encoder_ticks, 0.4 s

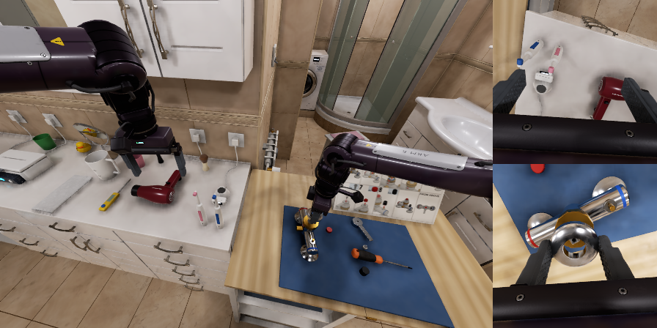R joints 98 45 -113 92 -73 5 71, 510 -246 168, 0 0 -100, -92 40 0, 52. L joints 144 35 -133 101 -76 39 144, 487 227 400, 0 0 -100, 0 100 0, 110. Torso joints 833. Base. Camera 142 1 731, 75 0 -66, 0 -100 0
3161,2560,768,3100,1223,2100,2854,52,3682,2450,537,3194,1181,2494,3685,110,833,0,0,2048

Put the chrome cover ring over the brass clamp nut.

3138,2550,764,3086,1241,2089,2846,43,3682,2451,537,3195,1181,2494,3685,110,833,0,0,2048
